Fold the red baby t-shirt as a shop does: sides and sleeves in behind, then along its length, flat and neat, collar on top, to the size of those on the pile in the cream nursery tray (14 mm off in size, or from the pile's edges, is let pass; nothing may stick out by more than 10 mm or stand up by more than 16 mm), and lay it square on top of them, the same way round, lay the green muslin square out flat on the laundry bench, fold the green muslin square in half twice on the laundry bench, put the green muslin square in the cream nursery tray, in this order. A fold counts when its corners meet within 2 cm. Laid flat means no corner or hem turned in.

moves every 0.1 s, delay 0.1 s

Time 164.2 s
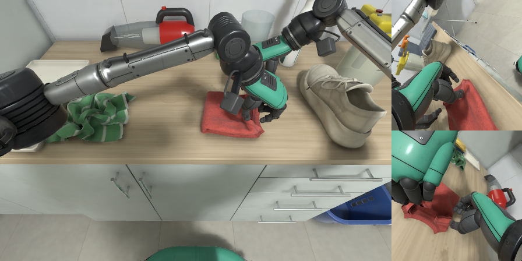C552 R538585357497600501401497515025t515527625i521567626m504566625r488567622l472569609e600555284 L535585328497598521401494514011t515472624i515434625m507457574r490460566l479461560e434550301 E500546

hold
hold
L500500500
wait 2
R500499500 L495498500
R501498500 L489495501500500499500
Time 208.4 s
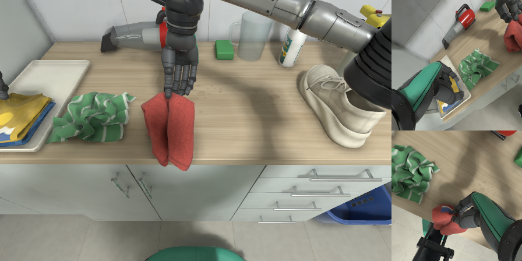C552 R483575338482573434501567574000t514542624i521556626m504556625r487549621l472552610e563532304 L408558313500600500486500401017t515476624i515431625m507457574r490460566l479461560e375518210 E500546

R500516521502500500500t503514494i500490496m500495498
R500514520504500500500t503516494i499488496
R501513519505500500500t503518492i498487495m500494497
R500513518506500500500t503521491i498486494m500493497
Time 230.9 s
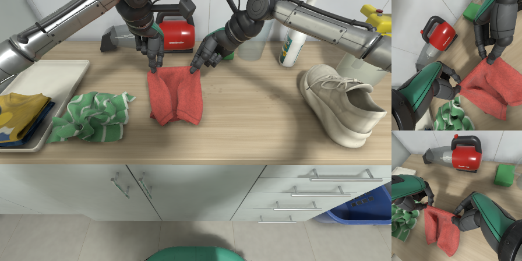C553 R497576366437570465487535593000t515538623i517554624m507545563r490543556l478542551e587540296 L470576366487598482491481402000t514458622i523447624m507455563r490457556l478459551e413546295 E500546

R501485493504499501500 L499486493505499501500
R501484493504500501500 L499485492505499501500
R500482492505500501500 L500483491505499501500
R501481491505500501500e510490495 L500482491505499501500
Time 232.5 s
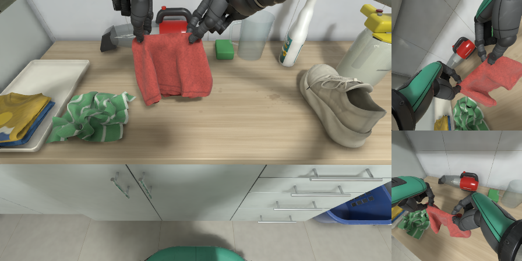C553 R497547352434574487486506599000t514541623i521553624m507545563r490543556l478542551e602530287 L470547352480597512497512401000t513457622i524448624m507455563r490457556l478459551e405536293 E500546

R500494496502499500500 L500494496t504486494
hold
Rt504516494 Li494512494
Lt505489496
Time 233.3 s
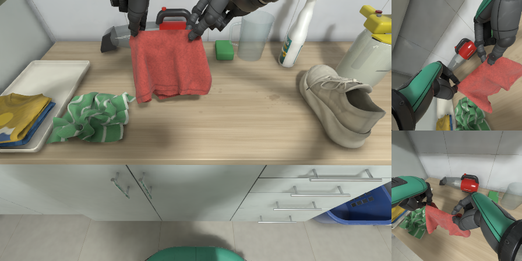C552 R497545351434574487485504599000t514541623i521553624m507545563r490543556l478542551e603529287 L470545351479597514497514401000t505454620i517449624m507455563r490457556l478459551e405535293 E500546

hold
Rt503516493
Ri493487494
hold
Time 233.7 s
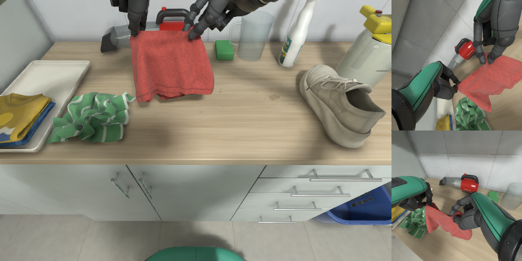C552 R497545351434574487485504599000t513544622i527550623m507545563r490543556l478542551e603529287 L470545350479597514497514401000t505454620i517449624m507455563r490457556l478459551e405535293 E500546

Rt505513495i494487494
Ri500483492
Ri503482492 L499500500
Rt510514495
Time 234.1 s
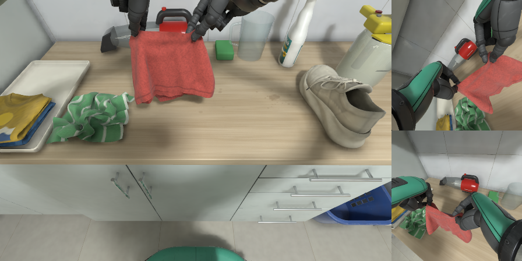C552 R497545351434574487485504599000t508544621i520552625m507545563r490543556l478542551e603529287 L470545350479597514497514401000t505454620i517449624m507455563r490457556l478459551e405535293 E500546

Rt509514495
hold
hold
Rt512515495
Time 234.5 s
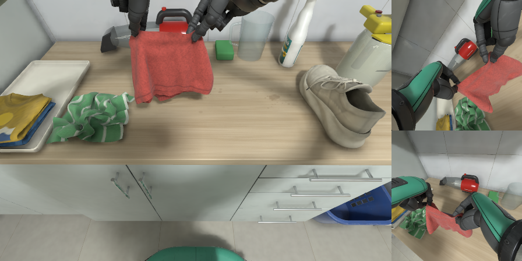C552 R497545351434574487485504599000t505544621i517552625m507545563r490543556l478542551e603529287 L470545351479597514497514401000t505454620i517449624m507455563r490457556l478459551e406535293 E500546

hold
hold
hold
Ri504481492
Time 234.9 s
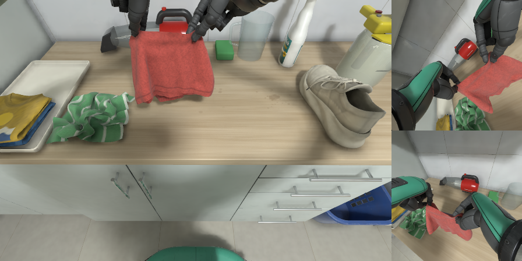C552 R497545351434574487485504599000t505544621i517553625m507545563r490543556l478542551e603529287 L470545351479597514497514401000t505454620i517449624m507455563r490457556l478459551e406535293 E500546

hold
Ri504481491
Rt512516494
hold
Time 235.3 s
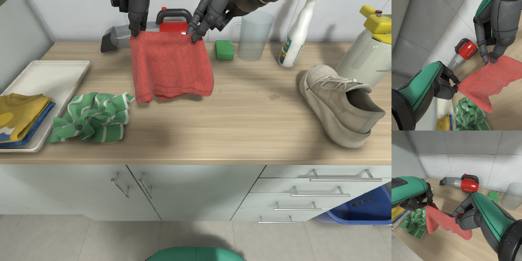C552 R497545351434574487485504599000t505543621i517552625m507545563r490543556l478542551e603529287 L470545351479597514497514401000t505454620i517449624m507455563r490457556l478459551e406535293 E500546

hold
hold
hold
hold
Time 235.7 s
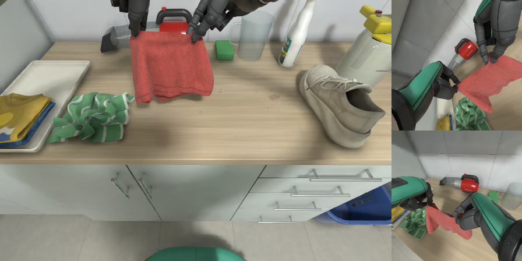C552 R497545351434574487485504599000t505543621i517552625m507545563r490543556l478542551e603529287 L470545351479597514497514401000t505454620i517449624m507455563r490457556l478459551e406535293 E500546

hold
hold
hold
hold
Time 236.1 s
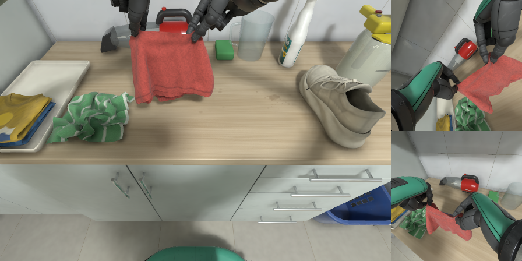C552 R497545351434574487485504599000t505543621i517552625m507545563r490543556l478542551e603529287 L470545351479597514497514401000t505454620i517449624m507455563r490457556l478459551e406535293 E500546

hold
hold
hold
hold
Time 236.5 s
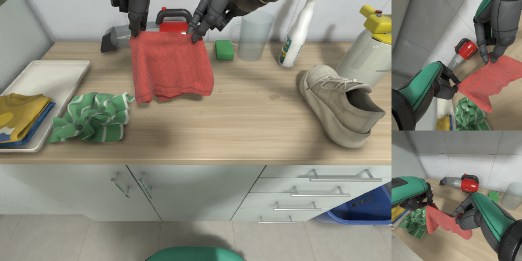C552 R497545351434574487485504599000t505543621i517552625m507545563r490543556l478542551e603529287 L470545351479597514497514401000t505454620i517449624m507455563r490457556l478459551e406535293 E500546

R500500505t511516495i503482492 L498500505t511488496i502515493
R500500510t511514495i503483492 L498501510t511489497i502514494
R500501513t511513496i503484493 L498501513t511490497i501513494
R499502515i501485493 L498501515t509491497i499512494
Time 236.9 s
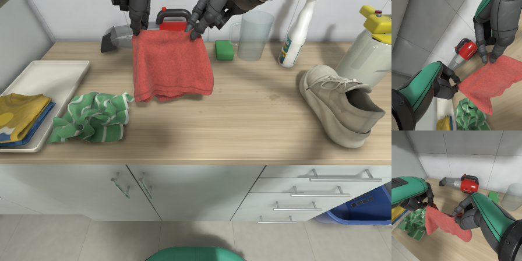C552 R497545354434574487485504599000t507544622i519552625m507545563r490543556l478542551e602529288 L470545353479597514497514401000t507454621i520450624m507455563r490457556l478459551e406536293 E500546

R498502516501501500500 L498502516
R499502516t511512496 L498502516501501500500i500512495
R498502517i495488495 L498502516t510491498i501512495
R498503518i492491496 L497503517501500500500i501511495
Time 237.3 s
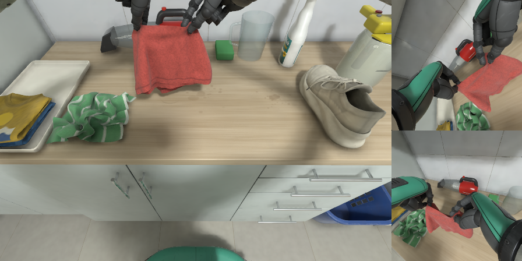C552 R496546361434574488486503599000t511545622i526548624m507545563r490543556l478542551e598529290 L469546360479597514497514401000t506454621i518449624m507455563r490457556l478459551e407536294 E500546

R498504518t506509497i494490495 L497504518
R498504518501500500500t509510497i499487494 L498504518i501512495
R498504518 L497503518501500500500
R498504517 L497504518
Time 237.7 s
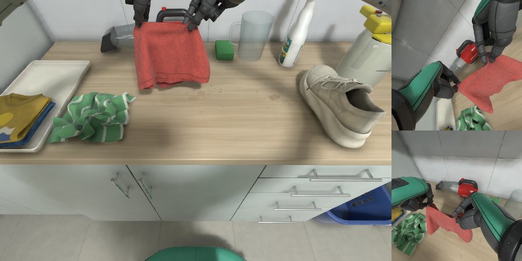C552 R495548368434574488485503599000t505545621i518551625m507545563r490543556l478542551e593531293 L468548368479597515497514401000t505454621i517449624m507455563r490457556l478459551e409536295 E500546

R498505517e489499506 L496505518
R498505518501500500500 L496505517501500500500
R498506518 L497505518
R498507519 L496506519
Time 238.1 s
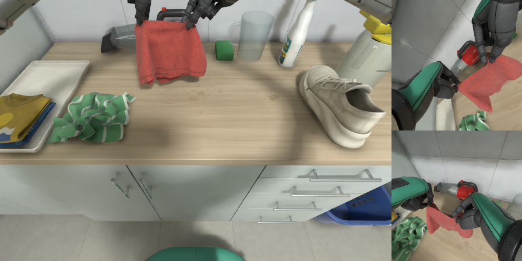C552 R493550376434574489485502599000t505545621i518551625m507545563r490543556l478542551e588531297 L467550376479597515497515401000t505455621i517449624m507455563r490457556l478459551e411537296 E500546

R497507518501501500500 L496507518501500500500e503499502
R497507516 L496507516
R498508514 L496507513502500500500
R499508511501500500500 L497507510
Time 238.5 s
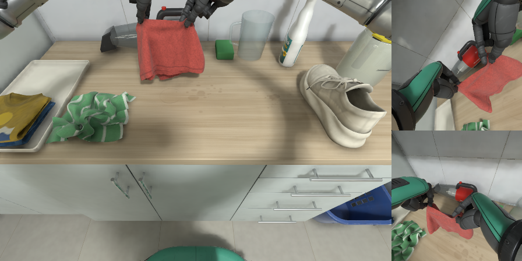C552 R492552383434574489485501599000t505545621i518551625m507545563r490543556l478542551e582533299 L465553383479596516497516401000t505455621i517449624m507455563r490457556l478459551e413536297 E500546

R500508505502500500500 L498508506
R501508502 L499508502502500499500
R502508499502500500500 L500508499
R503508497502500500500 L501508497502500500500
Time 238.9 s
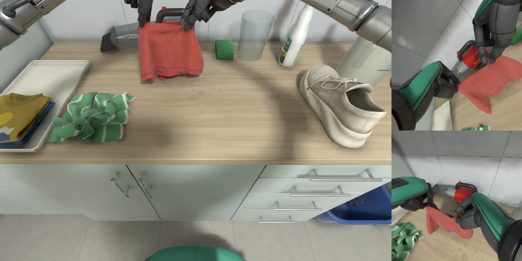C552 R491556386433574491485499599000t505545621i518551625m507545563r490543556l478542551e580535300 L465556385480596518497518402000t505455621i517449624m507455563r490457556l478459551e413538297 E500546

R504508495502500500500 L502508495502500500500
R504509494502500500500 L503508494502500500500
R505508493 L503508493502500500500
R506508492501500500500e512500495 L503508492
